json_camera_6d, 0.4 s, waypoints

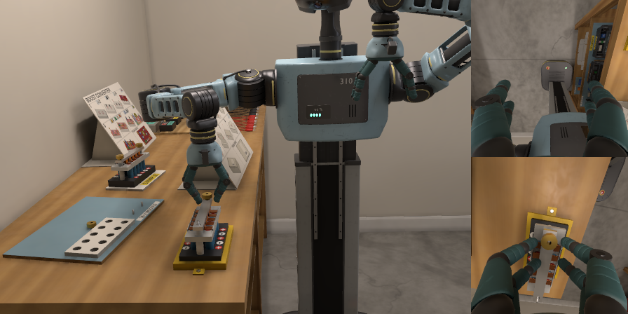R -68 91 1198, 6 96 28, 99 -8 9, 33, tips 19 -25 131, 19 24 131, -19 21 130, -19 -21 130. L 356 -154 1202, 6 96 28, -99 3 10, 112, tips 19 66 131, 19 -66 131, -19 -66 131, -19 66 131. Base. Camera 1390, -5 -96 -28
{"right": {"position": [-0.068, 0.091, 1.198], "rotation": [-0.112, -0.271, 0.956, 0.992, -0.084, 0.093], "gripper": 0.033, "thumb": [0.019, -0.025, 0.131], "index": [0.019, 0.024, 0.131], "middle": [-0.019, 0.021, 0.130], "ring": [-0.019, -0.021, 0.130]}, "left": {"position": [0.356, -0.154, 1.202], "rotation": [-0.091, 0.282, -0.955, -0.994, 0.027, 0.103], "gripper": 0.112, "thumb": [0.019, 0.066, 0.131], "index": [0.019, -0.066, 0.131], "middle": [-0.019, -0.066, 0.131], "ring": [-0.019, 0.066, 0.131]}, "base": [0.000, 0.000, 0.000]}

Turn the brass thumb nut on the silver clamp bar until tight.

{"right": {"position": [-0.052, 0.087, 1.210], "rotation": [-0.954, -0.034, 0.297, 0.294, -0.282, 0.913], "gripper": 0.033, "thumb": [0.019, -0.024, 0.131], "index": [0.019, 0.025, 0.131], "middle": [-0.019, 0.023, 0.131], "ring": [-0.019, -0.024, 0.131]}, "left": {"position": [0.356, -0.154, 1.201], "rotation": [-0.091, 0.281, -0.955, -0.994, 0.027, 0.102], "gripper": 0.112, "thumb": [0.019, 0.066, 0.131], "index": [0.019, -0.066, 0.131], "middle": [-0.019, -0.066, 0.131], "ring": [-0.019, 0.066, 0.131]}, "base": [0.000, 0.000, 0.000]}
